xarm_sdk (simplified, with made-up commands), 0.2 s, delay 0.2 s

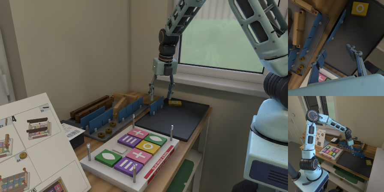R 495 -161 906, 13 -12 -98, -69 -73 0, 78. Base. Camera 128 668 1237, 45 -82 -35, -87 -49 2
arm.set_servo_cartesian([495.4, -161.2, 905.9, -179.9, -10.5, -43.5])
arm.set_gripper_position(483)
base.move(0.0, 0.0, 0.0)

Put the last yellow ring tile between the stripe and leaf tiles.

arm.set_servo_cartesian([496.3, -275.5, 905.9, -179.9, -13.4, -55.6])
arm.set_gripper_position(501)
